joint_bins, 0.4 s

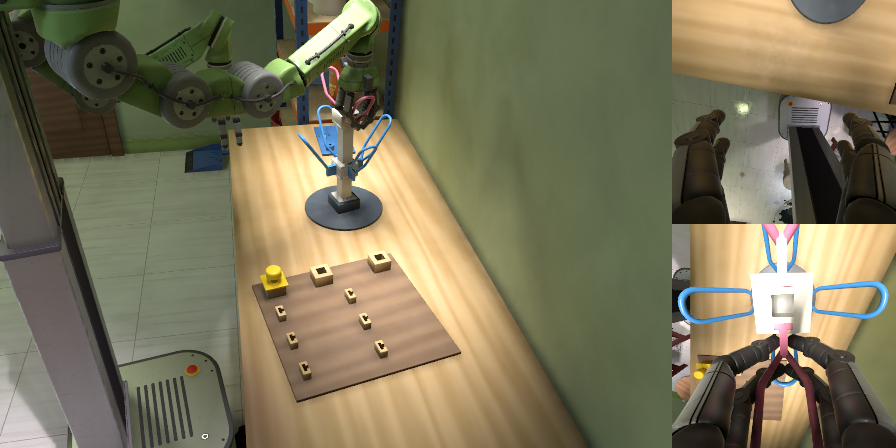R joints -22 53 13 48 122 147 135, 639 30 1095, 0 3 -100, 99 13 1, 6, tips 18 -11 146, 18 11 147, -18 8 146, -18 -6 146. L joints -2 -61 91 87 108 161 -160, 341 188 1045, 0 0 -100, 0 -100 0, 126, tips 18 74 147, 18 -74 147, -18 -74 147, -18 74 147. Torso joints 811. Base. Camera 143 -1196 1737, 28 76 -59, 94 -33 1

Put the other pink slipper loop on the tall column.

128 131 144 118 110 149 110 53 128 117 129 128 138 128 128 139 129 128 116 129 128 128 128 128 128 128 128 255 128 128 128 128 128 128 128 128 128 128 128 128 128 128 128 128
